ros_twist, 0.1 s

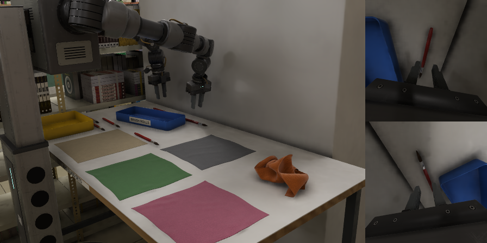R 649 -47 94, 5 26 -96, -100 8 -4, 29. L 647 246 94, 8 0 -100, 100 -1 8, 31. Base. Camera -386 -1321 514, 57 77 -29, 79 -61 -4

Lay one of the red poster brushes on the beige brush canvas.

right_twist: {linear: {x: 0.000, y: 0.000, z: -0.066}, angular: {x: 0.00, y: 0.00, z: 0.00}}
right_gripper: {position: 0.029}
left_twist: {linear: {x: 0.000, y: 0.002, z: -0.067}, angular: {x: 0.00, y: 0.00, z: 0.00}}
left_gripper: {position: 0.031}
cmd_vel: {linear: {x: 0.000, y: 0.000}, angular: {z: 0.00}}
